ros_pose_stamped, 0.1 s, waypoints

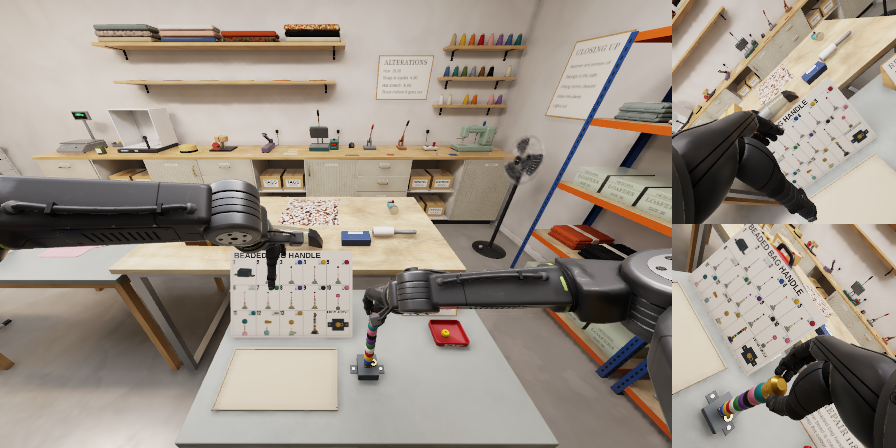R 509 -106 253, 0 0 -100, 94 35 0, 24, tips 12 20 104, 20 56 105, 6 57 105, -9 36 47, -18 35 43. L 502 113 424, 0 0 -100, -100 0 0, 81, tips 13 10 103, 18 -89 104, 3 -90 105, -11 -90 102, -24 -88 86. Base. Camera 145 -2 737, 86 -2 -51, -2 -100 0
right_pose: {position: {x: 0.5089, y: -0.1062, z: 0.2529}, orientation: {x: 0.568, y: 0.823, z: 0.000, w: 0.001}}
right_gripper: {position: 0.0237}
right_thumb: {thumb_x: 0.0123, thumb_y: 0.0203, thumb_z: 0.1042}
right_index: {index_x: 0.0198, index_y: 0.0564, index_z: 0.1049}
right_middle: {middle_x: 0.0056, middle_y: 0.0567, middle_z: 0.1050}
right_ring: {ring_x: -0.0088, ring_y: 0.0361, ring_z: 0.0472}
right_little: {little_x: -0.0182, little_y: 0.0347, little_z: 0.0429}
left_pose: {position: {x: 0.5018, y: 0.1126, z: 0.4240}, orientation: {x: 0.707, y: -0.707, z: -0.001, w: 0.001}}
left_gripper: {position: 0.0806}
left_thumb: {thumb_x: 0.0127, thumb_y: 0.0104, thumb_z: 0.1033}
left_index: {index_x: 0.0177, index_y: -0.0891, index_z: 0.1042}
left_middle: {middle_x: 0.0034, middle_y: -0.0896, middle_z: 0.1052}
left_ring: {ring_x: -0.0105, ring_y: -0.0901, ring_z: 0.1021}
left_little: {little_x: -0.0236, little_y: -0.0879, little_z: 0.0857}
base: {forward: 0.0000, left: 0.0000, turn_left: 0.000}

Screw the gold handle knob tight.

right_pose: {position: {x: 0.5082, y: -0.1062, z: 0.2752}, orientation: {x: 0.568, y: 0.823, z: 0.000, w: 0.001}}
right_gripper: {position: 0.0381}
right_thumb: {thumb_x: 0.0123, thumb_y: 0.0123, thumb_z: 0.1042}
right_index: {index_x: 0.0198, index_y: 0.0654, index_z: 0.1049}
right_middle: {middle_x: 0.0056, middle_y: 0.0657, middle_z: 0.1050}
right_ring: {ring_x: -0.0088, ring_y: 0.0361, ring_z: 0.0501}
right_little: {little_x: -0.0172, little_y: 0.0327, little_z: 0.0449}
left_pose: {position: {x: 0.5018, y: 0.1121, z: 0.4240}, orientation: {x: 0.708, y: -0.706, z: -0.001, w: 0.001}}
base: {forward: 0.0007, left: 0.0002, turn_left: 0.000}
